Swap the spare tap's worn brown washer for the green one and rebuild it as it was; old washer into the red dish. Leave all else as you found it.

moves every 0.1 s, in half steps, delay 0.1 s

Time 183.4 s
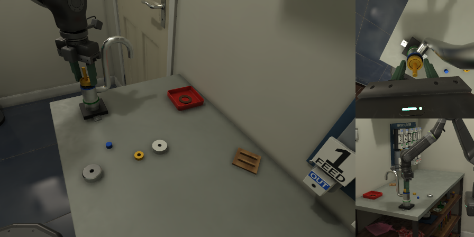C541 R434593397500600500597500474046e389469349

hold
hold
R500498500500500500460
R500498500500508500460
R498500499500550500460
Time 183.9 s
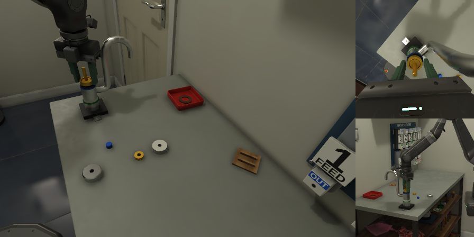C541 R434593397500600500599500485046e389469349

R500500497500594500500
R500500497500614500490
R500500497501618498490
R498500499501618498490
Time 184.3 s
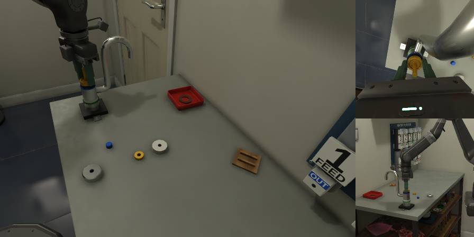C541 R434593397500600500574500433038e389469349

R498500499500618500500
R498500499502618501500
R498500499502610501500
R498500499500570500500
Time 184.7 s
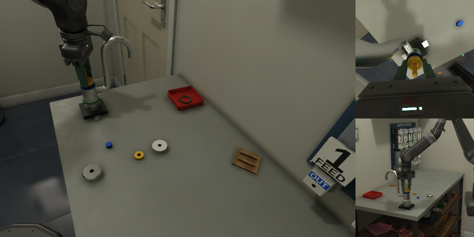C541 R435593397500600500494500400038e389469349

hold
hold
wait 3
R498500499500500500510
R498500499500492500508
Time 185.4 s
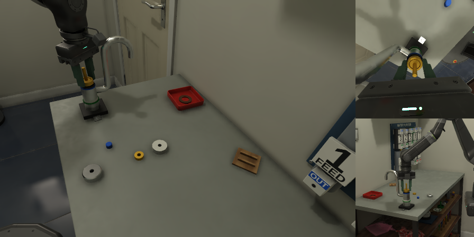C541 R435593397500600500464500407038e389469349

R498500499500450500500
R498500499500406500500
R498500499500386500500
R500498497500382500500
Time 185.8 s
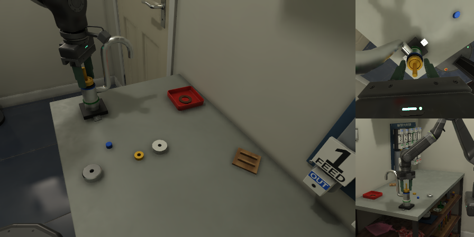C541 R434593397500600500500500400046e389469349

R500498497500382500500
R498498499500382500500
R498498499500382500500
R498498499500390500500
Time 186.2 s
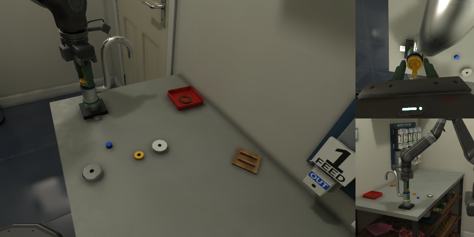C541 R434593397500600500577500437046e389469349

R500498497500430500500
hold
hold
hold
